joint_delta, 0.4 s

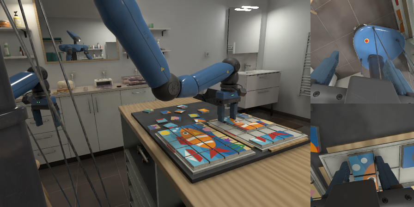R joints 46 23 81 0 -105 -82, 422 -572 899, 0 1 -100, 59 -81 0, 57. L joints 1 -32 140 0 -109 -1, 235 217 911, 0 0 -100, 0 -100 0, 94. Torso joints 733. Base. Camera -368 -460 1172, 93 25 -25, 25 -97 -6

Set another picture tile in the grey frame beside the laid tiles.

R500502506499492500499 B500500500
